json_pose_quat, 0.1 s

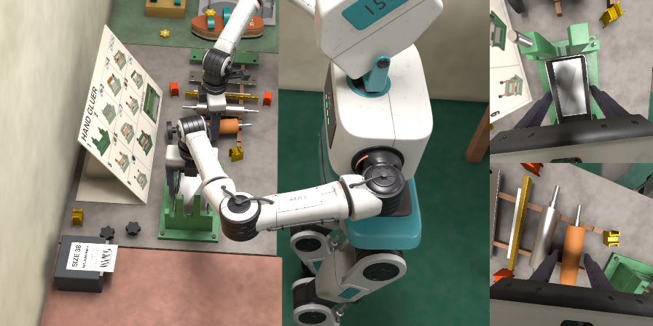R 424 -210 41, 2 0 -100, -16 99 0, 64. L 471 28 51, 0 0 -100, -100 3 0, 98. Base. Camera 407 1136 1616, -4 -61 -79, -100 -1 5
{"right": {"position": [0.424, -0.210, 0.041], "rotation": [0.012, -0.081, 0.997, 0.000], "gripper": 0.064}, "left": {"position": [0.471, 0.028, 0.051], "rotation": [0.001, -0.697, 0.717, -0.002], "gripper": 0.098}, "base": [0.000, 0.000, 0.000]}

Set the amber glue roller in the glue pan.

{"right": {"gripper": 0.024}, "left": {"rotation": [0.001, -0.697, 0.717, -0.001], "gripper": 0.099}}
